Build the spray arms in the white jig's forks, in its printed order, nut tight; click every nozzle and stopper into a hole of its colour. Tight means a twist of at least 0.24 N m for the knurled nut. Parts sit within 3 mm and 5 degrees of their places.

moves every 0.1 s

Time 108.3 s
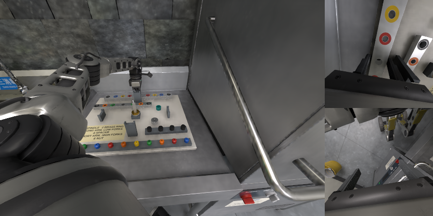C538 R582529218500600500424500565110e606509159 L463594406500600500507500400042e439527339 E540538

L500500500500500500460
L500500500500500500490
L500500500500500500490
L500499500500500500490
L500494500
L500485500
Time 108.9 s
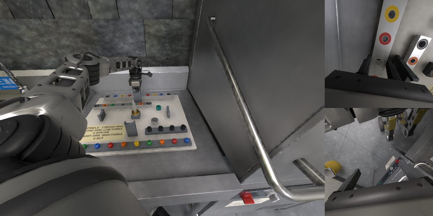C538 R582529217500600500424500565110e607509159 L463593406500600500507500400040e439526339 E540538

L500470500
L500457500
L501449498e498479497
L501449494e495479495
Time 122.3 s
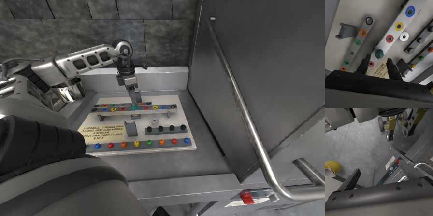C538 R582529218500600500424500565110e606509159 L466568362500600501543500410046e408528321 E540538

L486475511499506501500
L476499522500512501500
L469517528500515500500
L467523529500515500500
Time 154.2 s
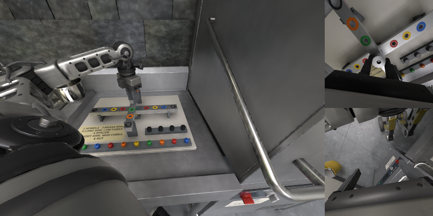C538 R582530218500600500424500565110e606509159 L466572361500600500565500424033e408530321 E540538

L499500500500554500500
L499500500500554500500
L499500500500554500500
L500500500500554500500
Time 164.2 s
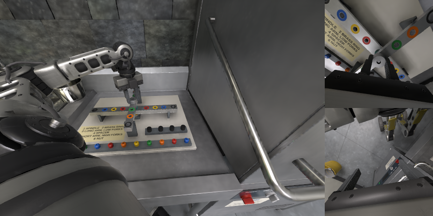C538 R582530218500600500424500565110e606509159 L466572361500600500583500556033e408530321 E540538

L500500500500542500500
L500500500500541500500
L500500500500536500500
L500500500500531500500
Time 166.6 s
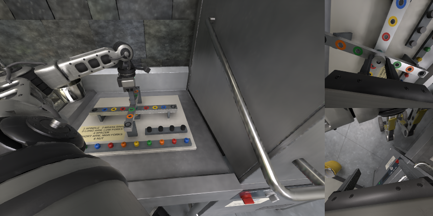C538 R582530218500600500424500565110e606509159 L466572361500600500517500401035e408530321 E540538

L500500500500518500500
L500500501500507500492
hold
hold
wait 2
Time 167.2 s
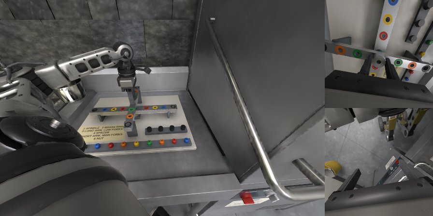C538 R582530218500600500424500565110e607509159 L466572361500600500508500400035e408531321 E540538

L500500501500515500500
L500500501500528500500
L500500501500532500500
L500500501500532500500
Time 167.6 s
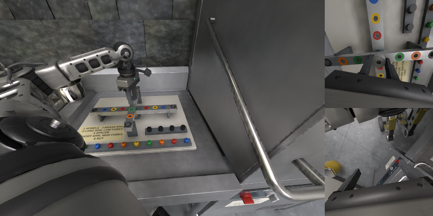C538 R582530218500600500424500565110e607509159 L466572361500600500470500405034e408531321 E540538

L500500501500531500504
L500500501500530500500
L500500501500533500500
L500500501500534500500
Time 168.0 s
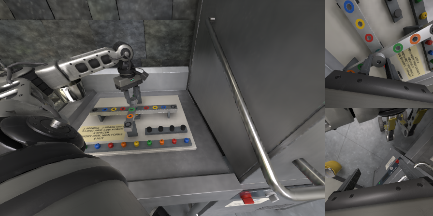C538 R582530218500600500424500565110e607509159 L466572362500600500431500428036e408531321 E540538

L500500501500533500500
L501500500500530499500
L501500500500519499500
L500500500500507500500
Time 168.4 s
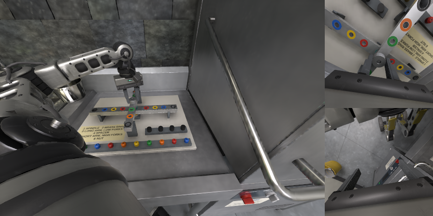C538 R582530218500600500424500565110e607509159 L466572361500600500410500456034e408530321 E540538

hold
hold
L501500500500510500500
L501500500500521500500
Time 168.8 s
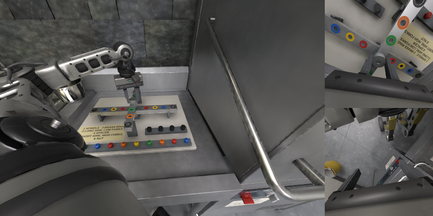C538 R582530218500600500424500565110e607509159 L466572361500600499406500466033e408531321 E540538

L500500501500525500500
L500500501500526500500
L500500500500518500500
hold
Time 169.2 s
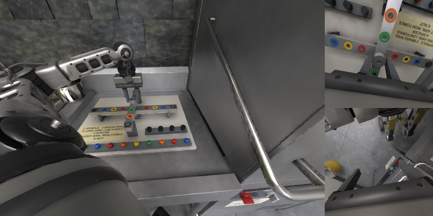C538 R582530218500600500424500565110e607509159 L466572362500600500400500492035e408531321 E540538

hold
L500500500500502500514
hold
hold
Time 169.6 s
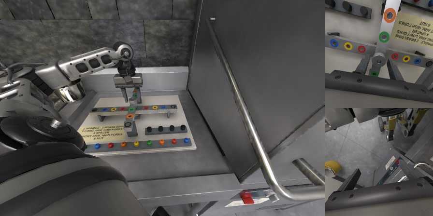C538 R582530218500600500424500565110e606509159 L466572362500600500400500494049e408531321 E540538

hold
L500499500
L500494500
L501487500500499500489
L504481498500494500500
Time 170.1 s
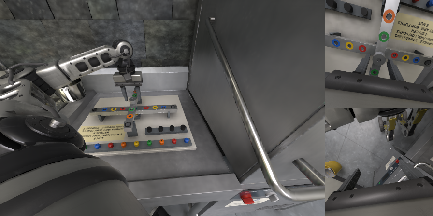C538 R582530218500600500424500565110e607509159 L466569362500600500400500493043e409532322 E540538

L507480497500489500500
L510487496500485500500e509508508
L512496495500482500500e507504506
L512501494500481500500e506502505
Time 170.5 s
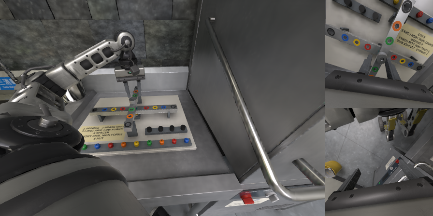C538 R582530218500600500424500565110e607509159 L470563360500600500404500472038e413536325 E540538

L512504495500481500500e505503504
L513504495500481500500e507505505
L513504495500481500500e507504505
L513505495500481500500e507502505
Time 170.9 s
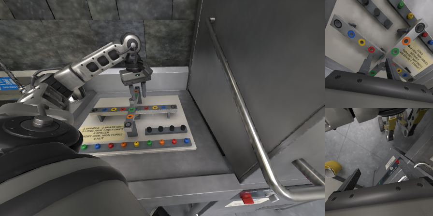C538 R582530218500600500424500565110e607509159 L476565357500600500416500446038e416537327 E540538

L512504495500481500500e505501504
L512504495500482500500e505500504
L513504495500482500500e505501504
L513504495500481499500
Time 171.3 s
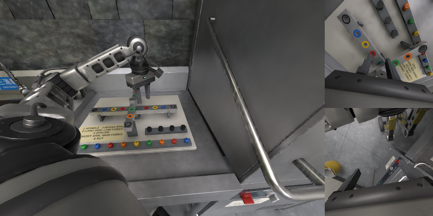C538 R582530218500600500424500565110e607509159 L481567355500600500435500424038e419537330 E540538

L512504495500481499500
L512505495499481500500e508501505
L512505495499481500500e508499505
L513504495500481500500
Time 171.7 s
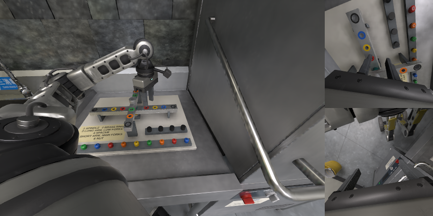C538 R582529218500600500424500565110e606509159 L487569353500600500460500409038e422538331 E540538

L513504494500481500500
L512504495500481500500e507499504
L512504495500481500500e507498504
L512504495500481500500
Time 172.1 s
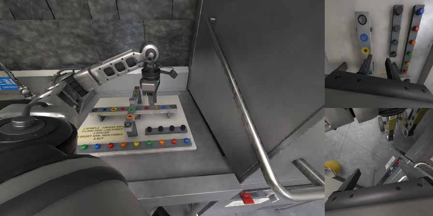C538 R582530218500600500424500565110e607509159 L492571351500600500488500401038e426539334 E540538

L513504495500481500500
L513504495500481500500e507500504
L512504494500481500500e507497504
L512504495500481500500
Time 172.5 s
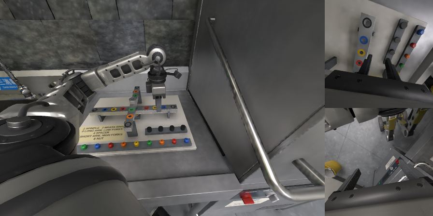C538 R582530218500600500424500565110e607509159 L498572348500600500517500401038e430539336 E540538

L513504495500481500500
L512504495500481500500
L512504495500481500500e510499504
L512504495500481500500e509495504
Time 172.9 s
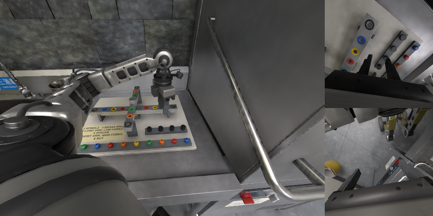C538 R582529218500600500424500565110e607509159 L503574346500600500544500410038e435540337 E540538

L513504495500481499500
L512504495500482500500
L512505495500482500500
L513504495500481500500
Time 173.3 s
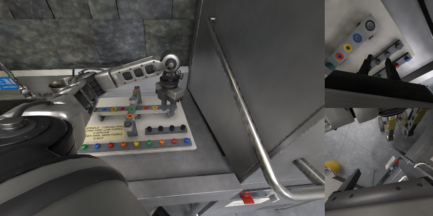C538 R582529218500600500424500565110e606509159 L509576344500600500568500427038e439540339 E540538

L513504494500481500500
L512504495500481500500
L512505495500481500500e509494503
L512505495500481500500
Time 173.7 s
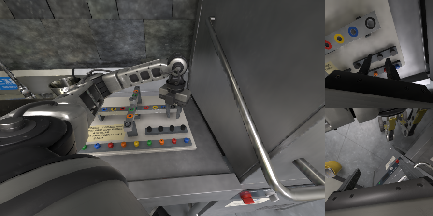C538 R582529218500600500424500565110e606509159 L514578341500600500586500449038e444540340 E540538

L513503495500481500500
L513504495500481500500
L512504495500481499500
L512505495500481499500
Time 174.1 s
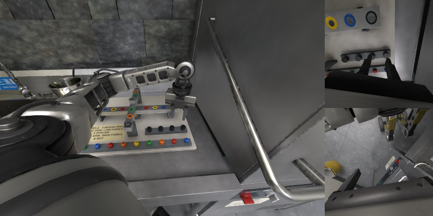C538 R582530218500600500424500565110e606509159 L520580339500600500597500476038e449541341 E540538

L512505495500482500500
L512507495500483500500
L510509495500485500500
L506506497500491500500
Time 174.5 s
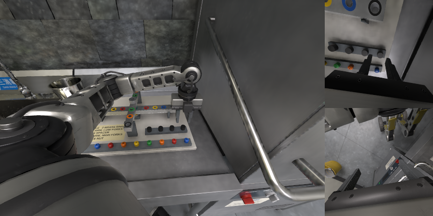C538 R582530218500600500424500565110e607509159 L525583337500600500600500502038e454543341 E540538

L502502500500497500500
hold
hold
L500506499500499500500
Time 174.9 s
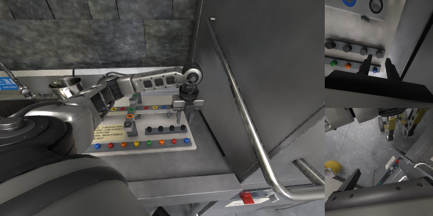C538 R582530218500600500424500565110e606509159 L525584337500600500600500505038e455544341 E540538

L501511499500498500500
L501508500
hold
L500500500
hold
L500501500
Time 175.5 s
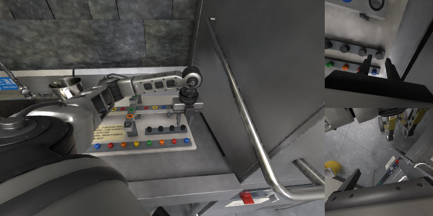C538 R582530218500600500424500565110e607509159 L526587337500600500600500507038e455545341 E540538

L500503500
L501506501
L501510501
L500513500
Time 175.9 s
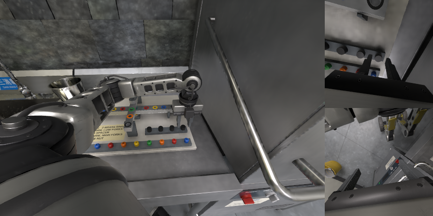C538 R582530218500600500424500565110e606509159 L526590337500600500600500507038e455546341 E540538

L500512500
L500508500
hold
L500501500
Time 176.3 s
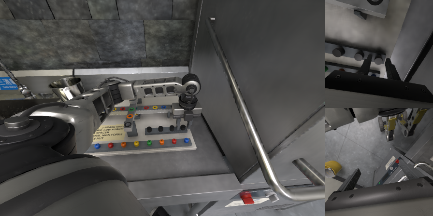C538 R582530218500600500424500565110e607509159 L526593337500600500600500507038e454547340 E540538

L500500500500500500462
L500500500
hold
hold
L500499500
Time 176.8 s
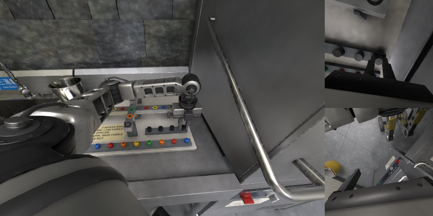C538 R582530218500600500424500565110e607509159 L526593337500600500600500507021e454547340 E540538

L500494500
L500487500
L498477502
L494470506
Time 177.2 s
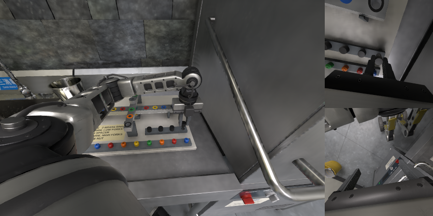C538 R582530218500600500424500565110e606509159 L526587337500600500600500507021e454545341 E540538

L483473517
L472480528
L466485534
L464488536
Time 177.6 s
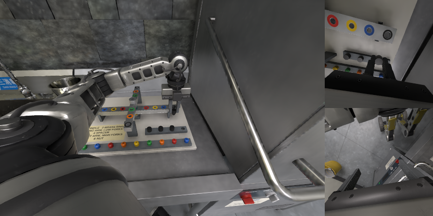C538 R582530218500600500424500565110e607509159 L513577350500600500600500507021e445540340 E540538

L464490536
L464491536
L464490536
L464489536
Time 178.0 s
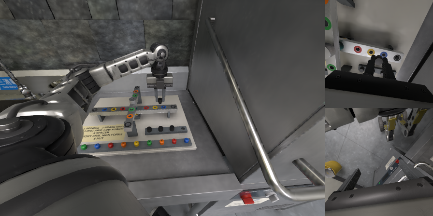C538 R582530218500600500424500565110e606509159 L497572366500600500600500507021e434537338 E540538

L464490536
L464490536
L464490535
L465490535
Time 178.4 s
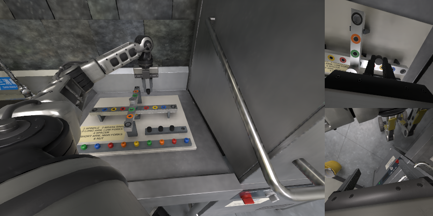C538 R582530218500600500424500565110e606509159 L481568382500600499600500507021e430534336 E540538

L465490536
L465491535
L468494532
L473498527
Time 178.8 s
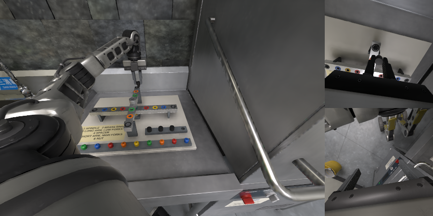C538 R582530218500600500424500565110e607509159 L466564396501600499600500507021e432532337 E540538

L484505517
L494510507
L499508502
hold
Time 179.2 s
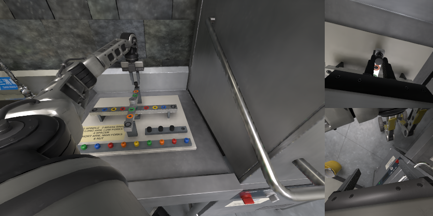C538 R582530218500600500424500565110e606509159 L463567400500600500600500507021e433532337 E540538

hold
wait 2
L501504500
L502509501
L501513501
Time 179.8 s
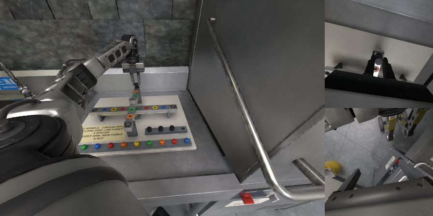C538 R582530218500600500424500565110e607509159 L464570400500600500600500507021e433533337 E540538

L500516500
L500515500
L500516500
L500517500
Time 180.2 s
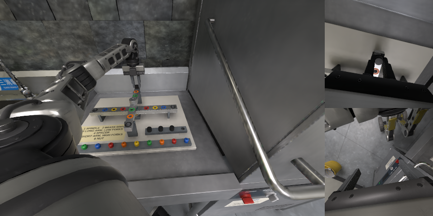C538 R582530218500600500424500565110e606509160 L464572400501600501600499507021e432534338 E540538

L500516500
L501509500
L501503500
L501501500499500500500
